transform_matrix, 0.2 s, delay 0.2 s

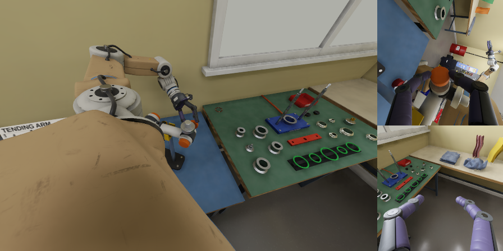R 529 -340 448, 85 15 -51, 17 -99 0, 66, tips 0 -42 146, 0 41 147. L 268 395 267, 9 -89 -44, 32 -39 86, 33, tips 0 25 146, 0 -25 146. Base. Head 60 47. Camera 57 70 663, 34 59 -73, 87 -50 0
right matrix: 0.505 0.172 0.846 0.529 0.088 -0.985 0.148 -0.340 0.859 -0.001 -0.512 0.448; gripper: 0.066; thumb: 0.000 -0.042 0.146; index: 0.000 0.041 0.147
left matrix: 0.941 0.325 0.095 0.268 0.224 -0.388 -0.894 0.395 -0.254 0.862 -0.438 0.267; gripper: 0.033; thumb: 0.000 0.025 0.146; index: 0.000 -0.025 0.146
base: 0.000 0.000 0.000
head: 1.045 0.819

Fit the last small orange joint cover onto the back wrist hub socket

right matrix: 0.505 0.172 0.846 0.530 0.086 -0.985 0.149 -0.340 0.859 -0.002 -0.512 0.448
left matrix: 0.942 0.325 0.083 0.267 0.214 -0.392 -0.895 0.396 -0.258 0.861 -0.439 0.266; gripper: 0.019; thumb: 0.000 0.011 0.142; index: 0.000 -0.005 0.139
head: 1.043 0.819
